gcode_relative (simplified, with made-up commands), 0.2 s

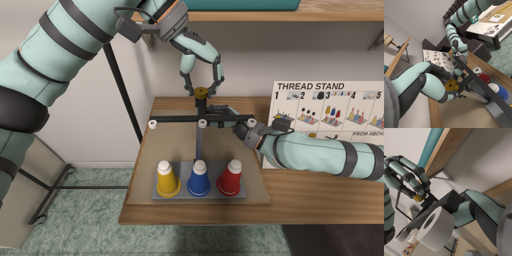R 487 -24 1033, -7 100 5, 100 7 0, 11, tips 13 26 104, 17 49 106, 3 50 105. L 485 -19 1104, -1 0 -100, -2 100 0, 23, tips 12 -21 104, 21 -57 105, 5 -56 104. Base. Head 0 31. Camera 208 0 1274, 71 0 -71, 0 -100 0

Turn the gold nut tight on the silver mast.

T1 G91 G1 X0.0 Y0.0 Z0.0 A0.0 B0.0 C0.0 S0.0
T2 G91 G1 X0.2 Y-0.2 Z0.9 A0.0 B-0.3 C-23.0 S7.9
